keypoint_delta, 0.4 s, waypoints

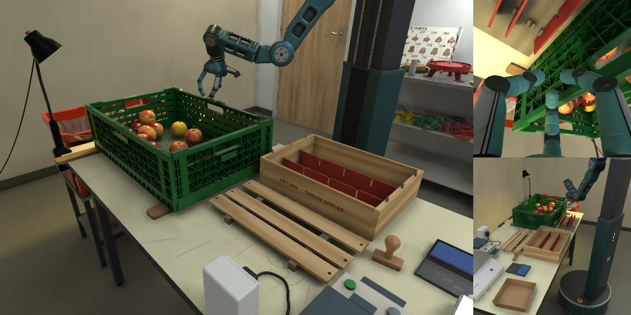R -122 344 1267, -32 95 -6, -56 -24 -80, 24, tips 0 -20 152, 18 10 152, -17 10 152. Base. Camera 532, 0 45 89, 100 0 0

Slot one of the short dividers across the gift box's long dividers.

R488619499515504502498501505t500500500i500500500m500500500 B500500500
